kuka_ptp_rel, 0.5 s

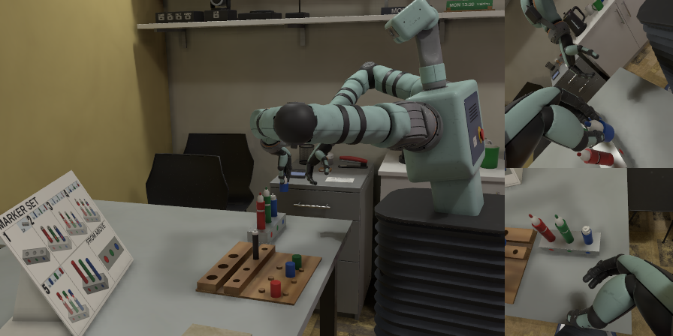R joints 105 55 -98 123 -109 47 -72, 395 2 172, -46 62 -64, 77 -8 -63, 44, tips 13 11 104, 20 68 105, 6 67 105. L joints 82 83 -71 120 -81 58 130, 434 176 203, -1 0 -100, -14 99 0, 11, tips 12 -27 105, 20 -52 105, 5 -51 105. Torso joints 195. Base. Camera -231 1541 610, 48 -85 -24, -88 -48 -3

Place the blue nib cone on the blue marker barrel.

R: PTP_REL {A1 0.05, A2 0.02, A3 0.02, A4 0.08, A5 -0.06, A6 0.04, A7 0.09}
R: GRIP(43.5)
L: PTP_REL {A1 7.11, A2 -21.03, A3 -2.31, A4 -17.98, A5 -6.69, A6 2.96, A7 6.22}
L: GRIP(0.0)
